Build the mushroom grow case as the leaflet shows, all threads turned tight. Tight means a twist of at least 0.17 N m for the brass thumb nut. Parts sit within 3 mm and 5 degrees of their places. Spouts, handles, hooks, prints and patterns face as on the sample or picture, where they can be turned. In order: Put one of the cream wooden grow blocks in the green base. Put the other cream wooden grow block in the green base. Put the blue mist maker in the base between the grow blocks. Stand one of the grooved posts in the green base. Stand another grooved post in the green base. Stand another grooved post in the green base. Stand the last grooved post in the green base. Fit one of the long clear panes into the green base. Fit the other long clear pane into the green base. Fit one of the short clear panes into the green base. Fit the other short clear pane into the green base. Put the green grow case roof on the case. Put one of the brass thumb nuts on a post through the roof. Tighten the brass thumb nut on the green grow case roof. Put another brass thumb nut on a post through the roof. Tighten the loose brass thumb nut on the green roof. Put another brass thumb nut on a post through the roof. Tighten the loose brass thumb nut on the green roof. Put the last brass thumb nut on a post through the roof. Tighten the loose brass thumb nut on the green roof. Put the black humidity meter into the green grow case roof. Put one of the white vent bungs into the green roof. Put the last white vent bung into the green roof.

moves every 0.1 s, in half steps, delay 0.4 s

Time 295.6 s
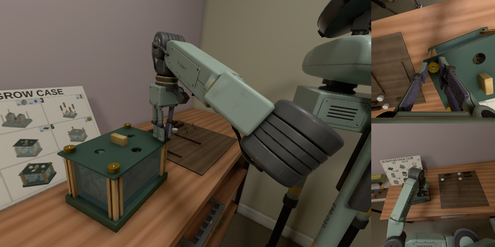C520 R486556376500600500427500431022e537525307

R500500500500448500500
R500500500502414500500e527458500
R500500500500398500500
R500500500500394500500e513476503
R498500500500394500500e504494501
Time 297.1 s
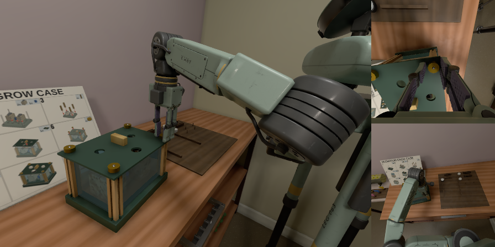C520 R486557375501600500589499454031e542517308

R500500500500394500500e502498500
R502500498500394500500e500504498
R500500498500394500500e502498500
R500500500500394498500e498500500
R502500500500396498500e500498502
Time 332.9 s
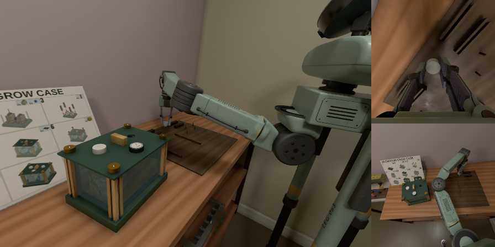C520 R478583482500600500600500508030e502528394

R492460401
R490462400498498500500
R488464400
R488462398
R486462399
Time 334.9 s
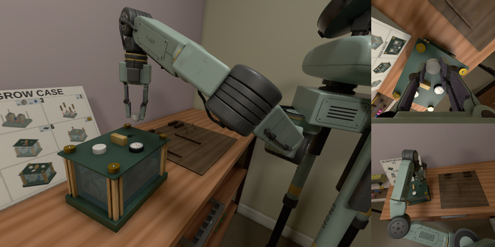C520 R462545379500600500600500510030e525517321

hold
hold
R500510500
R500518500e505504493
R500520500502500500500e505504493
R500516500
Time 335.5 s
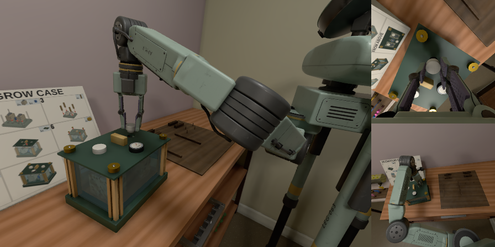C520 R461551375500600499599500510030e526520319

R502514500
R500514500
R500516500
R500520500
R500522500
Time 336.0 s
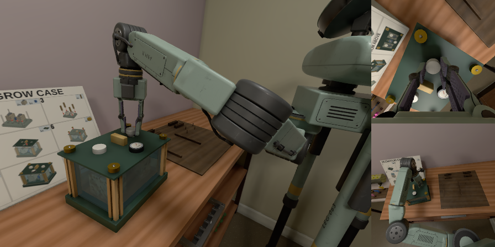C520 R461555375500600500600500510030e526521318

R500522500
R500528500
R500534500
R500536500
hold
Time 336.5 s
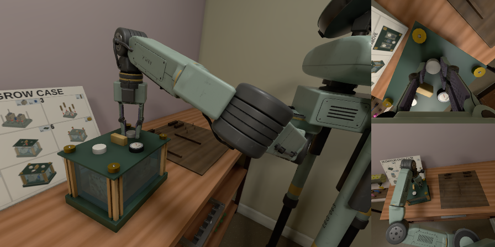C520 R462557375500600500599500510030e526522317

hold
R500526500
R500516500
R500506500
R500498500
hold
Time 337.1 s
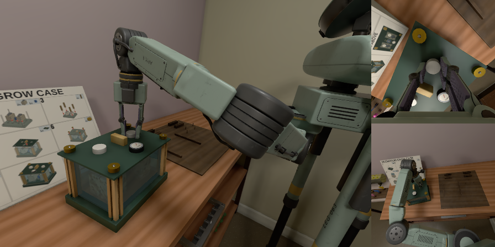C520 R462557375500600501599500510030e526522317

R500496500
hold
hold
R500500500
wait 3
R500500500500500500512
hold
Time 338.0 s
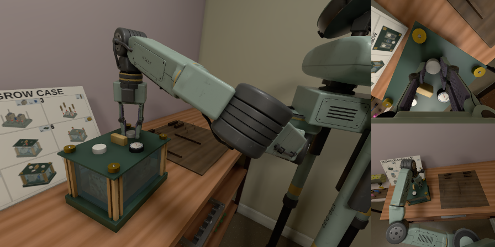C520 R462557375500600500599500510030e526522317

hold
hold
hold
hold
R500482500
R501462504
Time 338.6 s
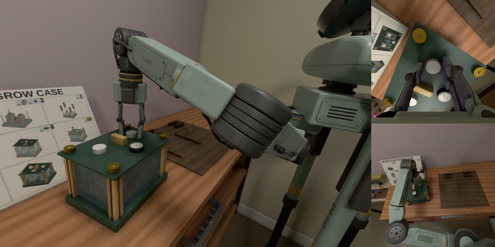C520 R462557375500600500599500510042e526522317

R509450514
R519450529
R532456550
R544470570
R551486581
R554494586
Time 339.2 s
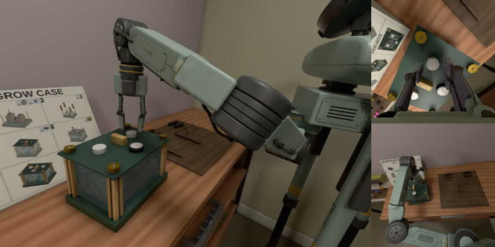C520 R462550376500600500600500510042e526519319

R555498584
R556500586
R554500584
R553500582e469504544
R550502577e467510544
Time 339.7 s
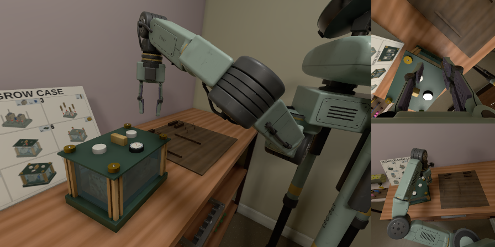C520 R474543395500600500599500510042e524512326

R542506569
R529508549
R519512529
R507510511
hold
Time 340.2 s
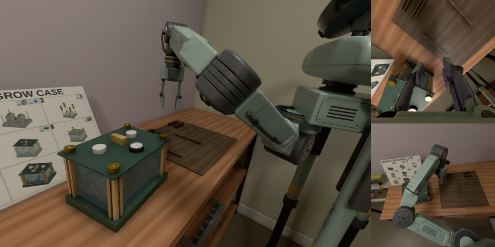C520 R488543417500600500599500510042e518510337

R500500500
hold
hold
hold
hold
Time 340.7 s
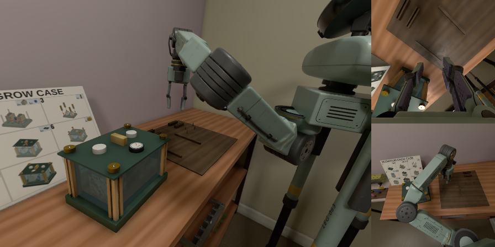C520 R492545425500600500599500510042e516509341

hold
hold
hold
hold
hold
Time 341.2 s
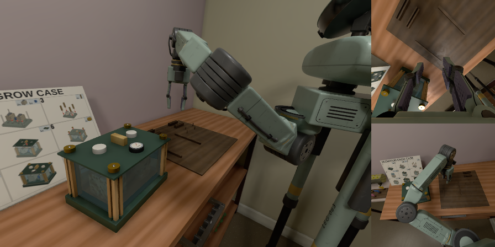C520 R492545425500600500599500510042e516510341

hold
hold
hold
hold
hold
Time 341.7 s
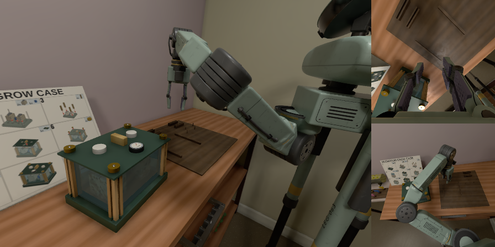C520 R492545425500600500599500510042e516510341

done
